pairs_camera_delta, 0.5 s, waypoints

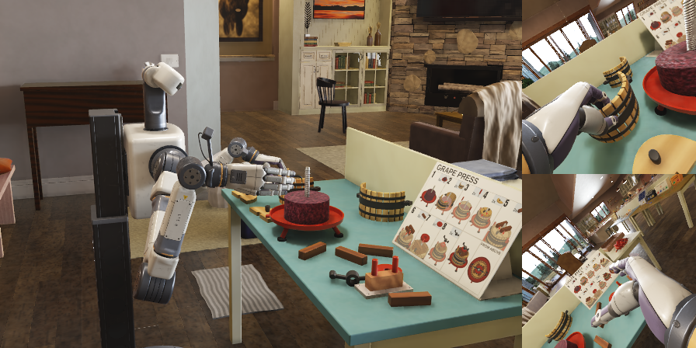R 31 -3 1445, 62 1 78, 77 12 -62, 96, tips 15 -12 123, 21 106 124, 4 106 125, -13 107 122, -28 104 102. L 78 31 2213, 40 92 7, -92 40 1, 4, tips 18 -37 124, 23 -59 125, 5 -53 125, -12 -52 122, -27 -61 109. Base. Camera 714, 0 -97 -25

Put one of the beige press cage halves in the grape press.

R: position x=+0 y=+0 z=+0 | L: position x=+0 y=-15 z=-4 rotation rx=+0.0 ry=+0.1 rz=-0.1 grip=-4 thumb thumb_x=+1 thumb_y=-38 thumb_z=-21 index index_x=-4 index_y=+23 index_z=-11 middle middle_x=+0 middle_y=+11 middle_z=-6 ring ring_x=+0 ring_y=+4 ring_z=-2 little little_x=+0 little_y=+1 little_z=-1
